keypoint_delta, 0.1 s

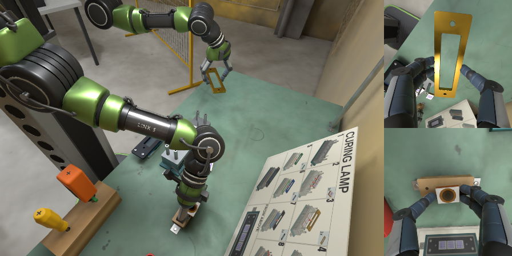R 2 583 219, 1 100 1, 49 -2 87, 47, tips 0 -33 146, 12 31 147, -12 31 147. L 96 460 687, -2 100 0, 99 2 16, 44, tips 0 31 145, 12 -31 147, -12 -31 147. Base. Camera 622, 0 74 67, 100 -1 0

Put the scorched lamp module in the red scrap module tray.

R500500500510500518490500482t500506500i500494500m500494500 L500499500485500497515500502t500484495i500514497m500515497 B500500500
